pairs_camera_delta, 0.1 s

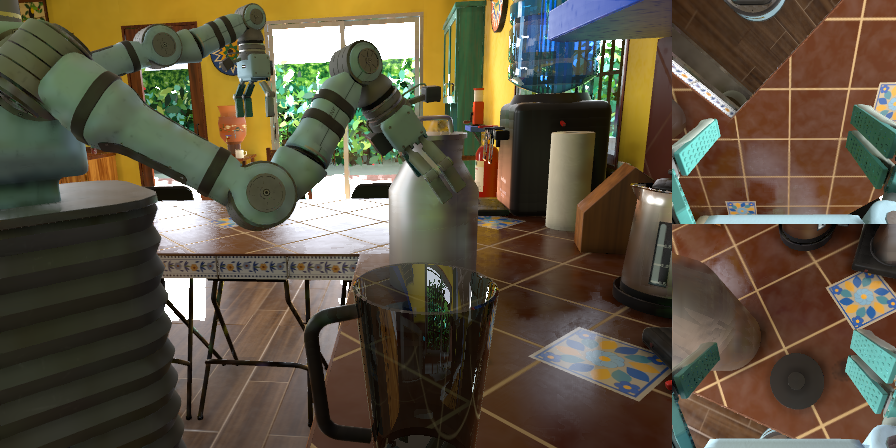R 165 -67 802, 59 71 39, 21 33 -92, 120. L -198 -269 1229, 4 97 23, -61 -16 78, 120. Camera 1289, -4 -97 -23

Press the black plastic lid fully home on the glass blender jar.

R: position x=-14 y=+52 z=+8 rotation rx=-3.1 ry=+0.5 rz=+4.8 | L: position x=+0 y=+0 z=+0
